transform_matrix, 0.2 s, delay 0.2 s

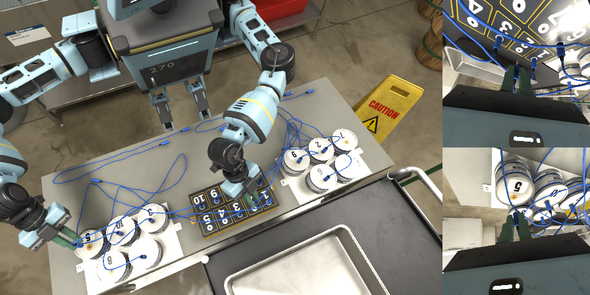R 601 -458 128, 49 28 -82, -49 87 0, 12. L 683 60 123, 52 23 -82, -40 91 0, 12. Base. Camera 825 -92 876, -41 15 -90, 37 93 -1
right matrix: -0.721 -0.486 0.493 0.601 -0.399 0.874 0.277 -0.458 -0.566 0.003 -0.825 0.128; gripper: 0.012
left matrix: -0.751 -0.405 0.522 0.683 -0.332 0.914 0.232 0.060 -0.571 0.001 -0.821 0.123; gripper: 0.012
base: 0.000 0.000 0.000

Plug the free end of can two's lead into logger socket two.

right matrix: -0.721 -0.486 0.493 0.602 -0.399 0.874 0.277 -0.458 -0.566 0.003 -0.825 0.120; gripper: 0.000
left matrix: -0.753 -0.404 0.519 0.684 -0.332 0.915 0.230 0.060 -0.568 0.001 -0.823 0.115; gripper: 0.000
